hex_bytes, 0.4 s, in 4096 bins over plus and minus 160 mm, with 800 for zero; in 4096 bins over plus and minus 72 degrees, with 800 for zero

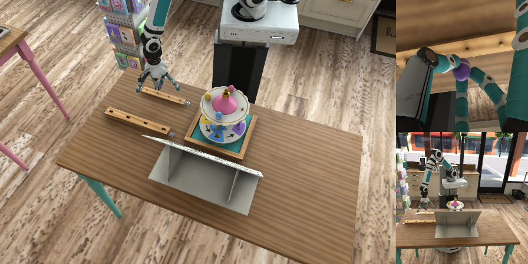R -193 989 925, 0 100 0, -6 0 100, 20, tips 0 -17 145, 94 -31 143, 11 14 146, -11 15 145, -92 -30 144. Base. Camera 1061, 0 83 55, 100 1 0

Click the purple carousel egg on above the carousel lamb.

4636EC4348087FF6F6F8080080080080080080080080080080080080081E811806800800800
